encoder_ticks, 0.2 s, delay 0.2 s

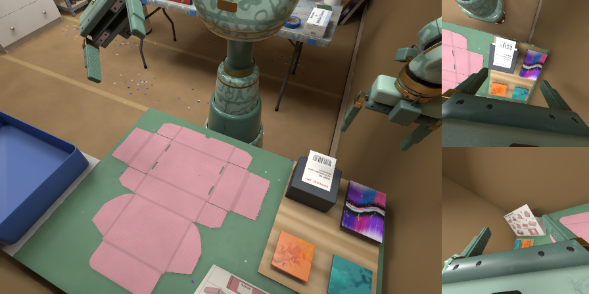R joints 68 39 -89 108 -1 -34 -48, 540 -26 1256, 74 64 -21, 40 -67 -63, 110. L joints 18 68 -28 103 100 -104 56, 362 440 1095, 0 0 -100, 0 100 0, 110. Torso joints 568. Base. Camera 779 269 1474, -53 -23 -81, -42 91 1
2820,2495,1031,3280,2042,1657,1502,110,2251,2822,1730,3225,3187,863,2680,110,568,0,0,2048

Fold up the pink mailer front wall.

2790,2423,1092,3287,2440,1312,1818,110,2251,2822,1730,3224,3186,864,2679,110,569,0,0,2048
